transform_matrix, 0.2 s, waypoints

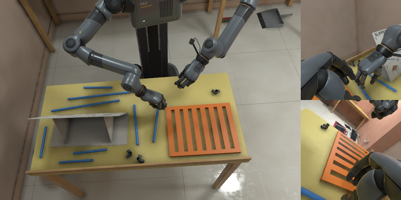R 547 -108 889, 11 7 -99, 44 89 11, 29, tips 17 24 124, 26 70 125, 6 70 125, -13 40 67. L 508 19 1022, -18 -52 -84, -86 50 -12, 34, tips 17 -21 124, 26 -72 125, 6 -72 124, -13 -40 66. Base. Camera 1183 -210 2051, -50 6 -86, 21 97 -6
right matrix: -0.894 0.436 0.106 0.547 0.444 0.894 0.067 -0.108 -0.065 0.107 -0.992 0.889; gripper: 0.029; thumb: 0.017 0.024 0.124; index: 0.026 0.070 0.125; middle: 0.006 0.070 0.125; ring: -0.013 0.040 0.067
left matrix: -0.476 -0.860 -0.182 0.508 -0.698 0.496 -0.517 0.019 0.535 -0.119 -0.836 1.022; gripper: 0.034; thumb: 0.017 -0.021 0.124; index: 0.026 -0.072 0.125; middle: 0.006 -0.072 0.124; ring: -0.013 -0.040 0.066
base: 0.000 0.000 0.000

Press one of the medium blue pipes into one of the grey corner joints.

right matrix: -0.935 0.354 0.026 0.548 0.354 0.935 0.030 -0.094 -0.013 0.037 -0.999 0.875; index: 0.025 0.070 0.124; middle: 0.006 0.069 0.125; ring: -0.013 0.041 0.067
left matrix: -0.576 -0.800 -0.167 0.488 -0.700 0.589 -0.405 -0.006 0.422 -0.116 -0.899 0.993; gripper: 0.035; middle: 0.006 -0.073 0.124
